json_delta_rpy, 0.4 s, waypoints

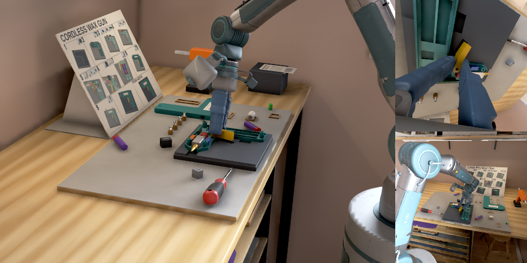R 518 -192 58, 2 33 -94, 7 94 33, 14. Base. Camera 201 1349 628, 22 -91 -35, -97 -25 5

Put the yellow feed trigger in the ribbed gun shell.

{"arm": {"position": {"x": 0.1, "y": 0.2, "z": -6.6}, "rotation": {"roll": 0.0, "pitch": -0.1, "yaw": 0.0}, "grip": 0.00}, "base": {"forward": 0.0, "left": 0.1, "turn_left": 0.0}}
